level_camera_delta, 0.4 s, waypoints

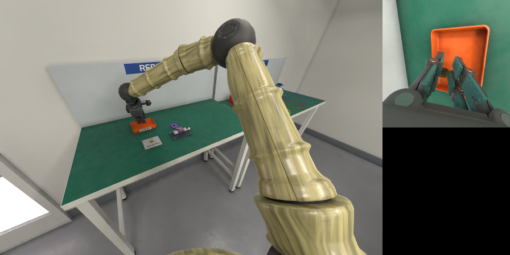R -313 400 695, -8 89 44, 18 45 -87, 19. Camera 1306, 0 55 83, 100 0 0

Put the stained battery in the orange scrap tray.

R500527500500500500495
